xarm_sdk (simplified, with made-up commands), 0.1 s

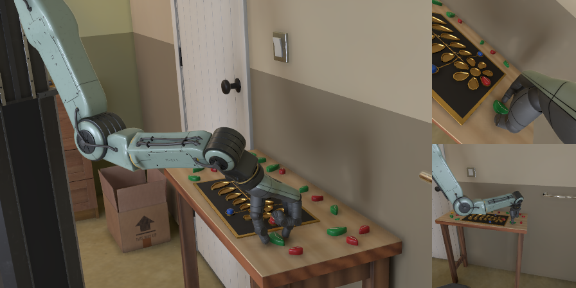R 609 168 20, 0 0 -100, 42 91 0, 19, tips 19 30 148, 20 83 150, 8 53 90, -13 49 80. Base. Camera 1219 -773 575, -60 74 -29, 79 61 -7
arm.set_servo_cartesian([608.7, 167.7, 20.4, 179.8, 0.0, 154.9])
arm.set_gripper_position(140)
arm.move_thumb(19.4, 29.7, 148.2)
arm.move_index(19.9, 82.8, 150.1)
arm.move_middle(7.8, 52.8, 89.8)
arm.move_ring(-13.4, 48.6, 79.9)
base.move(0.0, 0.0, 0.0)

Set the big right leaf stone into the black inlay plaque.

arm.set_servo_cartesian([608.9, 167.6, 18.8, 179.8, 0.1, 154.9])
arm.set_gripper_position(139)
arm.move_thumb(19.6, 29.5, 148.3)
arm.move_index(19.5, 83.1, 150.0)
arm.move_middle(7.4, 52.9, 89.2)
arm.move_ring(-13.4, 48.6, 80.0)
base.move(0.1, 0.0, 0.0)
